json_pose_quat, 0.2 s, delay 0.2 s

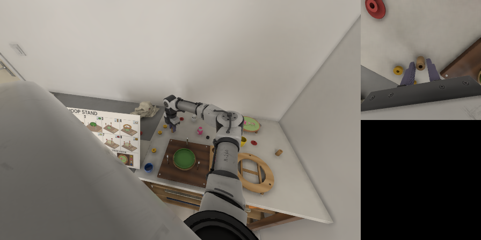R 657 445 36, 1 0 -100, -21 -98 0, 29. Base. Camera 236 51 648, 58 45 -68, 61 -79 0
{"arm": {"position": [0.657, 0.445, 0.036], "rotation": [0.001, 0.994, -0.107, 0.005], "gripper": 0.029}, "base": [0.000, 0.000, 0.000]}

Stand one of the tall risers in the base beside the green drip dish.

{"arm": {"position": [0.657, 0.445, 0.041], "gripper": 0.000}}
